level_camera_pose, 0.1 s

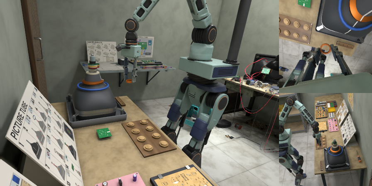R -39 267 981, 0 100 -1, -82 1 57, 42. Base. Camera 480, 2 34 94, 100 -6 0
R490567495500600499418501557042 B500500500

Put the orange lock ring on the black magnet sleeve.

R486555495500600499412501548031
